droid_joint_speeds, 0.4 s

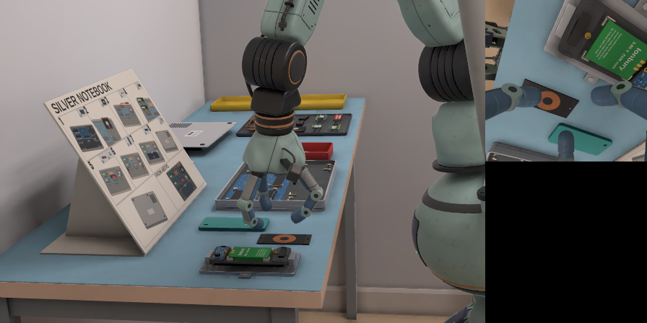R joints -54 18 124 -28 38 70, 231 286 54, 9 -13 -99, 99 12 8, 55, tips 0 -35 137, 31 18 137, -31 18 137. Torso joints 209. Base. Camera -124 1361 435, 34 -91 -24, -94 -34 -5

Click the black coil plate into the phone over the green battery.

[0.12, -0.16, 0.26, -0.11, -0.32, -1.32, 0.61, 0.000, 0.000, 0.000, 0.000, 0.000, 0.000, 0.000, 0.000, 0.000, 0.000, 0.000, 0.000, 0.000]
